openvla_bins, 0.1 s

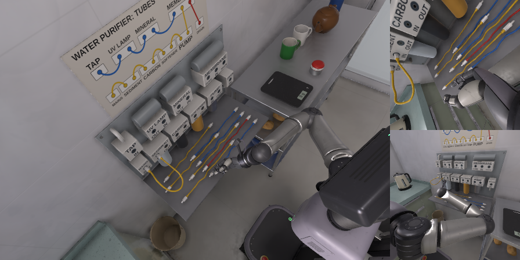R 81 168 871, -83 56 -7, -9 -2 100, 12, tips 13 22 104, 13 57 105, 6 37 62, -8 34 56. Base. Camera 1786, -15 -51 -85

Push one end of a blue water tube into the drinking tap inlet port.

130 128 132 139 122 120 38 128 128 128 128 128 128 128 128 128 128 128 128 128 128 128
